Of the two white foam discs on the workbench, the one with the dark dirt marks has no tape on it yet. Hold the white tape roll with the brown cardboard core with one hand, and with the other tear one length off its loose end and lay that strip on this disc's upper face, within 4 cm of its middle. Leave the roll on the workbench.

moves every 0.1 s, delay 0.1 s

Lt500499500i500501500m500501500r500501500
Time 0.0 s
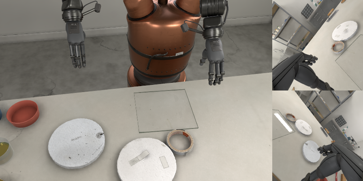C546 R458621407501600501516500401080t513490603i518589604m503590605r489590602e462529492 L563628395500600500485500599081t513510603i518411604m503411605r489410602e562536482

R503500500500498498500 L499501498499503500500t500489501i500512501m500512500r500512500
R508500500500495496500 L497502495499508500500i500514501
R516500498500493494500 L494505488498512501500t500486501i500513501m500512500r500512500
R525499497501491492500 L491510481497516501500t500488500i500511500m500512500r500512500
R532500497501489491500 L489513477497518501500t500488500i500511500m500512500r500512500
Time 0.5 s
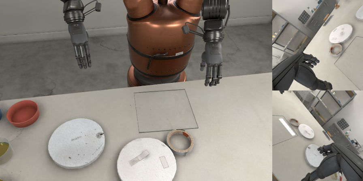C546 R463621406507600501524499403080t513490603i518589604m503590605r489590602e461530491 L561630391499600497498503600060t513497605i518426606m503423605r489423602e567537479

R535500496500488490500 L488514475497518502500t500488500i500510500m500512500r500512500
R536500496500489490500 L487514475496518502500t500489500i500507500m500511500r500511500
R536500496501489490500 L487514475496518502500t500495500i500506500m500505500r500505500
R536501497501489490500 L487516475497518501500t500497500i500504500m500504500r500504500
R536501496500489490500 L488517475497518501500t500500499m500501500
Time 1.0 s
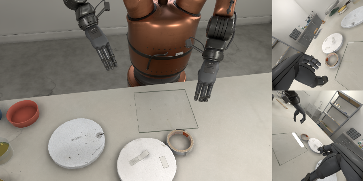C546 R483621405525597506543495410080t513490603i518589604m503590605r489590602e459533486 L555638377495600492531509594032t513483605i518439606m503439605r490438602e584549466

R536500496500489490500 L488518476496518502500t501489498i500508499m500505499
R536500496501489490500 L488518478496518502500t500499500i500501500m500501500
R534500497501489490500 L489519481496518502500t501490498i500506498m500504499
R530501497500489490500 L491519484496517502500t499503501i500497500m500499500
R523500498500490491500 L495516490497513501500
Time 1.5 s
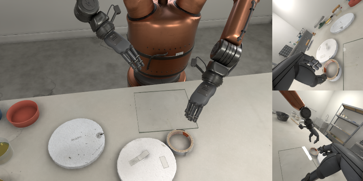C546 R503621403540590514559486421080t513490603i518589604m503590605r489590602e458539478 L549648365490599488561515578020t513476603i518445605m503443605r490440602e598575454

R514500499500493493500 L498511496498508501500
R507500499500496496500 L499505499499504501500
Lt500501500
hold
L499500501
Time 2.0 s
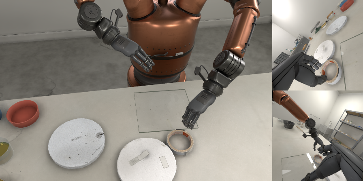C546 R508621403546587518565481427080t513490603i518589604m503590605r489590602e456544472 L548652362488598487568518571027t512480605i518441605m503441605r490440602e599587452

R500499501
hold
hold
L499499501
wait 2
L500501500
L499511499
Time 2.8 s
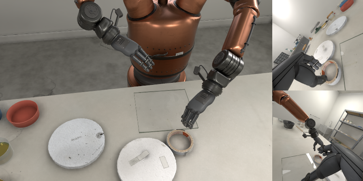C546 R508621403546587518565481427080t513490603i518589604m503590605r489590602e456544473 L548652363488598487568518571027t512480605i518441605m503441605r490440602e599587452

L498522499
L498528499
L499528499
L499525500
L499521500t500495500i500505500m500504500r500505500
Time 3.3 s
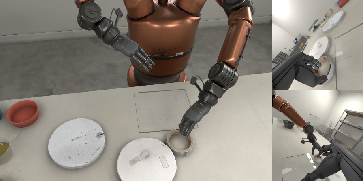C546 R508621403546587518565481427080t513490603i518589604m503590605r489590602e456544473 L547665362488598488568518571027t512480605i518441605m503441605r490440602e597596451

L500516500
L500510500t500495500i500505500m500504500r500505500
Lt500496500i500505500m500504500r500506500
L500501501t500496500i500505500m500504500r500505500
Lt500495500i500505500m500504500r500506500
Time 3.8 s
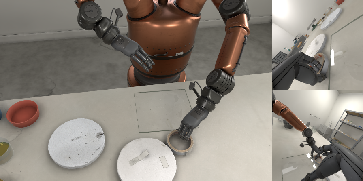C546 R508621403546587518565481427080t513490603i518589604m503590605r489590602e456544473 L547671362488598487568518571016t513475605i518448605m503446605r489447602e596602450

Lt500495500i500505500m500505500r500506500
Lt500495500i500505500m500505500r500506500
Rm500499500 Lt500499500i500501500m500505500r500501500
Ri498500500m500484499r500491501 Lt500500499m500505500
Ri496500500m500463488r500464495 Lm500505500r500499499
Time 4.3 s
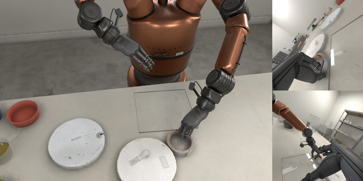C546 R508621403546587518565481427080t513490603i518589604m503589605r489590602e456544473 L547671362488598487568518571008t513473605i518452606m503453605r489452603e596601450

Ri496500500m501452468r502446473 Lt500495499i500503499m500499500r500502499
Ri497500500m502463463r502456456 Lt500492499i500505499m500499500r500502499
Rm502483472r502479460 Lm500499499r500501500
hold
Rm500499494
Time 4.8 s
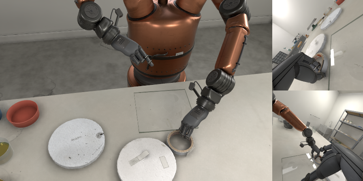C546 R508621403546587518565481427060t513490603i513589604m505537568r491534560e456544473 L547671362488598487568518571006t513472605i518452606m503454605r489452602e596601450

Rm500500496r500500497 Lt500494498r500502499
Rt500505501i500495501 Lt501485495i499509496m500503499r501503499
R502500500500499499500t500512501i500489501 L500498500t503472487i498517492m500507497r501505498
R504500499t500513501i500485501 L500495501t505462478i498523488m501510495r501506497
R507500499500498498500t500513500i500487500 L502489504499501500500t505463478
R512499499500497497500t500512500i500487500 L505484508497503499500i498523488
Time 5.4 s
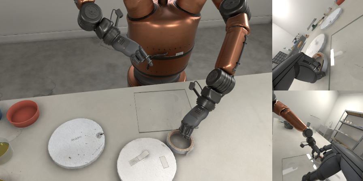C546 R509621403547586519566480427045t513499605i513578605m505537563r491534556e456544472 L547670362488598487568517571003t513470605i518453605m503456604r490453602e596601450

R516499499500497497500t500511500i500495500 L508481514494506499500
R519500499500497498500t500506500i500495500 L509481520490510499500t503465479m499509495
R520500498500497498500t500504500i500497500 L511482524487512498500
R520500498500497497500i500495500 L512485526486513498500
R520501499500497497500t501517497i501481497m500500498r500500498 L512488527487514498500
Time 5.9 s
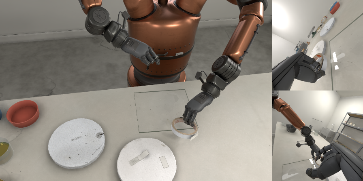C546 R518621402550584522569477431026t513512605i513566605m505537563r491534556e458547468 L551661370488596475578525558001t514468604i517453606m504456604r490454601e611590455

R520501499500496497500t500507499i500493499m500500499r500500499 L512489528487514498500
R520501499500496497500t500498500i500504500r501500500 L513490528486513498500
R520502499500497497500i499511501m500500501r500500501 L513492528486513498500
R519503499500497497500 L513493528487514498500
R520503500500497497500 L513494529487514498500
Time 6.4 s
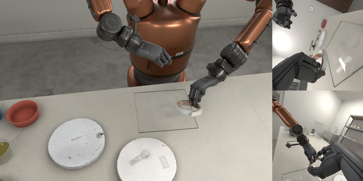C546 R529622402553581525572473435019t513517604i513562605m505537562r492534555e460551463 L558655385484587454590532529001t514468604i517453606m503456604r490454601e632592466

R520503500500497497500 L513495528487513498500
R519504501500497498500 L513495529486513498500t502466480i499524487r500503499
R519505501500497498500 L513495528486513498500
R519506501500497497500 L513496528487513498500
R517507501500497497500 L513497526487514498500
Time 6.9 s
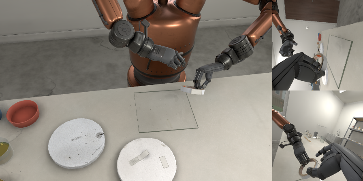C546 R540624402555578529574470440024t513514604i513565605m505537562r491534555e462555457 L564652400474574438595531497001t514468604i517453606m503456604r489454601e648604482

R515508503500497497500 L512498524486514498500
R512507503500497497500 L509499520486513498500
R508506503500497497500 L507499516487512498500
R504504502 L505500510490510498500
R502503501500499499500 L504500506493507499500
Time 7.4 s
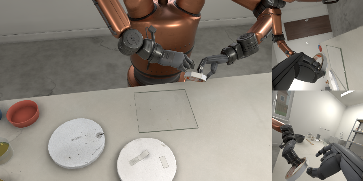C546 R547628403558575532576466444024t513514604i513565605m505537562r491534555e464562452 L570650412461559429592522467001t514468604i517453606m503456604r489454601e653620497

hold
L500500501
hold
hold
R504502503498501498500
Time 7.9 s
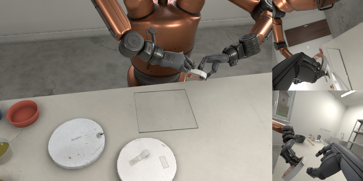C546 R548629403558574533576465445024t513514604i513565605m505537562r491534555e464563452 L570650413457555428590518460001t514468604i517453606m503456604r489454601e653623499

R507505505496503496500
R508507506496504495500
R508506506496503495500
R509508505497502497500 Lt501466480r501504498
R511511505
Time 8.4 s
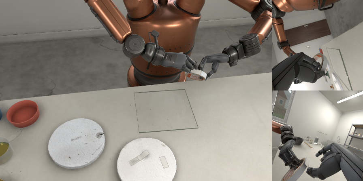C546 R552631406565572525570456444024t513514604i513565605m505537562r491534555e459568452 L570650413457555429590519460001t514468604i517453606m503456604r489454601e653623498

R510510504
R508508503t500506500i500496500
R506506502
R504504502
Rt500504500i500496500
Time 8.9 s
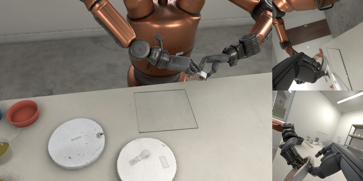C546 R556636407565572525570456443017t513519604i513562605m505537562r491534555e459574450 L570650413457555429590519460001t513468604i517453606m503456604r490454601e653623498

Rt500503500
Rt500503500i500496500
Rt500504500i500497500
Ri500496500
Rt500504500
Rt500504500i500496500
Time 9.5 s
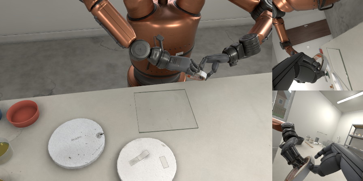C546 R557636407565572525570456443010t513524604i513556605m505537562r491534555e459574449 L570650413457555429590519460001t513468604i517453606m503456604r490454601e653623499

Rt500504500i500496500
Rt499505500
Rt499505500i500496500
Rt500505500i501496501 Lt501467481m501510494r500503499
Rt500500499i500496500
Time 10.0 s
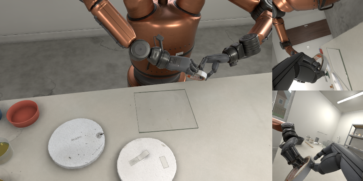C546 R556636407565572525570456443003t512528605i513551605m505537562r491534555e459574449 L571650413457555429590519460001t513468604i517453606m503456604r490454601e653623499

Rt500500499i500495500
Ri501494500
Rt500499500i501495500
Rt500502500i500497499
Rt501508498i501493497m500500499r500500499
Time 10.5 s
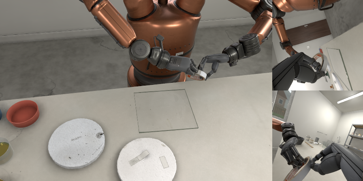C546 R557636408565572525570456443000t512528604i514544606m505537562r491534555e459574449 L570650413457555429590519460001t513469604i517454605m506456604r489454601e653623498

Rt500504500i500498499m499500500r501500500
R499499500t500504500
R498498500t500502499i501495498
R497497500t501508497i502490496m501500498r500500498
R497497499t502512495i503486494m501500497
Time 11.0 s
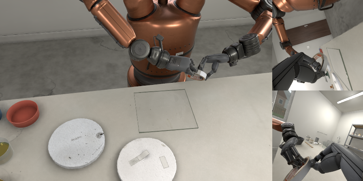C546 R556636407565572525570456443000t513529605i515539604m504537562r492534555e459574450 L570650413457555429590519460001t513469604i517454605m507456604r489453602e653623498

R497496499t501514495r499500497
R496495499i501489495m500500497
R495494498t501514495r500500498 Lt502466481m498511493r501505498
R494493497i502490495m500500497r500500498
R493492497
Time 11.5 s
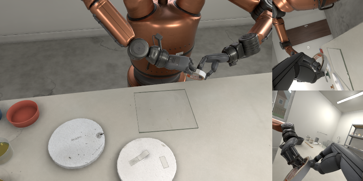C546 R555635407565572525570456443000t513529604i515537604m505537558r492534552e459573450 L570650413456555428590519460002t511468604i517453605m503456604r489453602e653623498

R492492497m500500497r500500498 Lt505467481m502509495
R494493499 L501500501
R495493499i502489495m500500498r500501498
R494493498
R493493498m500501498r500501498
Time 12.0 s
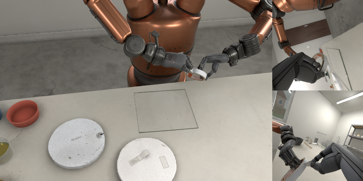C546 R552631406565572525570456443000t512531604i515538604m505537554r492534549e458569452 L571650413457555429590519460002t511469604i517454605m502456604r490454602e653623499

R492492498
R492492498
R494494498
R497496499t503513495r500501499
hold
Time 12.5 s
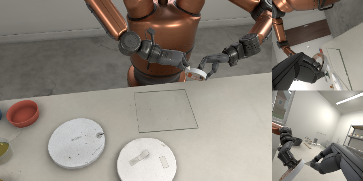C546 R548628405565572525570456444000t512531604i515538604m505538553r492535547e457566454 L570650413457555429590519460002t511469604i517454605m502456604r490454602e653623499

hold
hold
R495498499500503501500 L500499500502498500500
R489496496499507502500 L500497500505496500500
R478495491499511504500 L499495501508493500500
R468496486498515506500 L500494500510490500500t506465480i499522488
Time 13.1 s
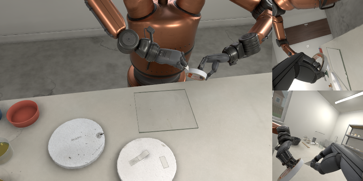C546 R546627404565573521568457440000t512531604i515538604m505538553r492536547e456564456 L571650413459558429591520463002t511469604i517454605m502456604r490454602e654621498

R460500481498517507500e487487519 L502492500511488500500
R456503479498518507500 L504492500512488500500
R455504478498518507500 L507495500512488500500
R455506478498518507500 L507498500512488501500
R455507477498518508500 L508501500512488501500
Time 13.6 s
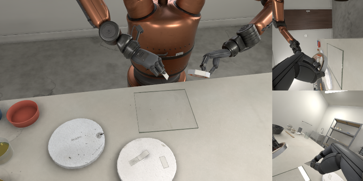C546 R525627392559581499551462423000t512531604i515538604m505538553r492536547e448560465 L573647413473572436596525488002t512469604i517454605m502456604r490454602e656602496

R456508477498518508500 L508503500512489500500
R456509477498518507500 L507505500512489500500
R456510477498517507500t504514495i502490495 L506506499512488500500
R456511477498517507500 L506506499512488500500
R457511477497518507500e477546506 L505507499512488500500
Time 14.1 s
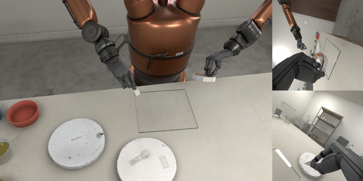C546 R500633379543588478528464411000t512531604i515538604m505538553r492536546e438568470 L577650413485585449595526516002t512469604i517454605m502456604r490454602e653585492

R456512476497519507500e481547505 L505508499512488500500
R457513476498518507500e490540500 L504508499512488500500
R459515477498518507500 L504508499512488500500
R459516478497518507500 L504508499512488500500
R461518478497518507500 L502508499512488500500
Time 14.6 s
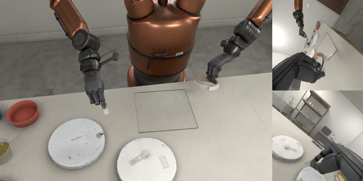C546 R476640365521591464501463407000t512531604i515538604m505538553r492536546e430589472 L580654413494594467588520542002t512469604i517454605m502456604r490454602e645571486

R465519480498518508500e507529489 L501509499512489500500e488490491
R471519483498518508500 L502508499512488500500e480488487
R478518486498517507500 L503509499514486500500e477485486
R484517490497517507500 L500505498511488501500e480488488
R490516494498516507500 L500504499509491501500e485492491
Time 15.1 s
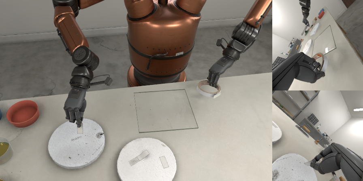C546 R457650354496590457476458413000t512531604i515538604m505538553r492536546e434604466 L581659413499599489576508564002t512469604i517454605m502456604r490454602e634563479

R496511497498512505500 L501503499506495500500
R499507499499507503500 L500502500503498500500
R500504500499504502500 L500501501501499500500
hold
R501499500500500500500
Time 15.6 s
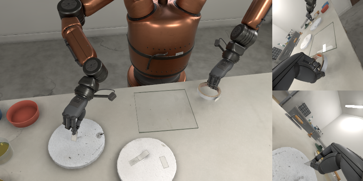C546 R454656352480588457463453420000t512531604i515538604m505538553r492536546e439610462 L581661413498600498570503572002t512469604i517454605m502456604r490454602e630561476

Rt505513495i502490496
hold
R500501500 L500500500
R498508499501500499500 L500504500
R496515499503500499500 L500509500
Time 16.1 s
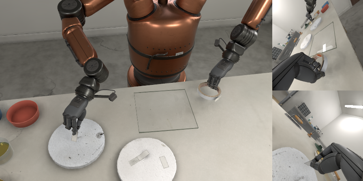C546 R454657352480588457463453420000t513531604i515538604m505538553r492536546e439610461 L581661413498600498570503572002t512469604i517454605m502456604r490454602e630561476

R498516501507500497500 L500513500
R501514504511500495500 L500514500
R502511505514500493500e504495495 L500512501
R502510505516500492500 L500510501
R501509503517500492500 L500508500
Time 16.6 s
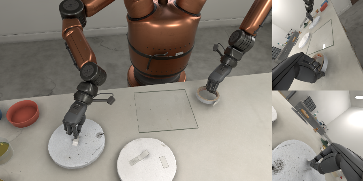C546 R454664354487595472460469414000t513531604i515538604m505538553r492536546e441610459 L581667413498600498570503572002t512469604i517454605m502456604r490454602e630566473

R500507501517500492500 L500506500
R500506499517500492500 L500504500
R500505498516500492500 L500503500
R500504499511500495500
R501504501
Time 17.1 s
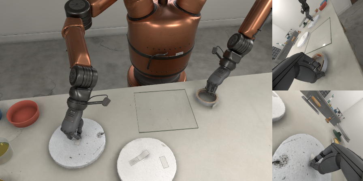C546 R454668355501600502458502409000t513531604i515538604m505538553r492536546e450607452 L581671413498600498570503572002t512469604i517454605m502456604r490454602e630568472

hold
hold
hold
hold
L500500500t506465480r500504498
hold
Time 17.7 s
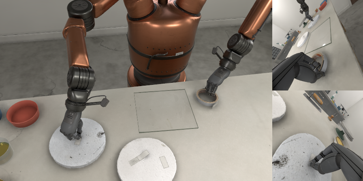C546 R454668355502600506459506409000t513531604i515538604m505538553r492536546e451607451 L581671413498600498570503572002t512469604i517454605m502456603r490454602e631568472

hold
R502503504507500497500t502507498i501496498 Lt503481492i500512495m501504498r500502499
R503502507512500494500t501500500i500501500 Lt499500500i500501500m500500501r501500500
R504501506510500495500t500498500i500502501 Lt500502500i499498500m500498500r500497500
R502500505506500497500t500497500i499503501 L500500500t499500500i499499500m500499500r500499500
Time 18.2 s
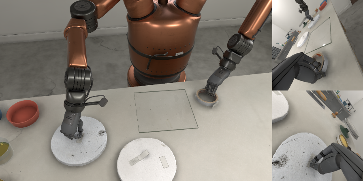C546 R455669357508598516459518410000t513529604i515538604m505538553r492536546e454606449 L581671413498600498570503572005t513472605i518454606m503456604r490454601e631568472

R501500504t500496500i499505502 Lt500501499i499497499m500497499r500497500
R501500503i498510502m500499502r500499502 Lt500503499i500496500m499495500r500496500
R501499503501500500500t500486500i498524501m500499506r500498505 L500498500t500507499i500490500m500491501r500491501
R501499504t500491500i498520500m500498506r500498506 L500496500t500506500i500492500m500491501r500493501
R501500504t500482499i499527495m500499506r500499505 L500491500t500503500i500495500m500494501
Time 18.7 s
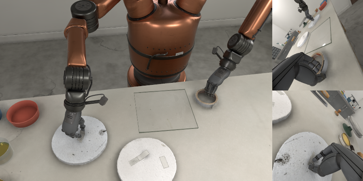C546 R456668359510597521460523411008t513521604i513548606m505536556r492534550e455606448 L581670413498600498570503572017t512476604i517446605m502449604r490446602e631568472

R500500503t500484499i499524496m500500502r500500504 L500486500i500499500m501497501
R501498503t499486498i499516497m500501503r500500503 L500480501
R501495502t499492499i499508500 L501474501
R501489502t499497499i500497502 L503470503
R502481503t500501501i501490504m500500501 L505467505
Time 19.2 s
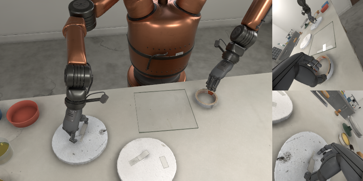C546 R457667360509597521460523411039t512503603i512574602m505537561r492534555e453605449 L581660413498600498570503572022t512478604i517444605m503444605r490444602e630562476

R502471504t500503501i501489503 L507468508
R502464505t500505501i500492502e492483505 L509471510
R503461507t500505500e491482506 L510476510e504491514
R503464507t500505500i500498500 L509481509e505489518
R503472506t500504500 L508487508
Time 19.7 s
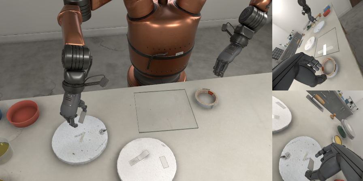C546 R458650363509597520460523411028t512508604i512563606m505536562r492534555e449597452 L586645418498600498570503572022t512478604i517444605m503444605r490444602e633551486

R502481505t500503501 L506492506
R501489502t501503500 L503496503
R501496501
hold
hold
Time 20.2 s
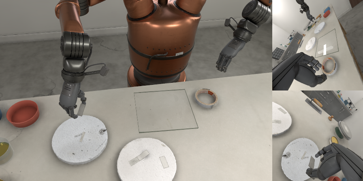C546 R459642364509597521460523411024t513513604i513562605m505536562r492534555e447592453 L588642420498600498570503572022t512478604i517444605m503444605r490444602e634549491

Rt500500501
hold
Rt500499501
hold
hold
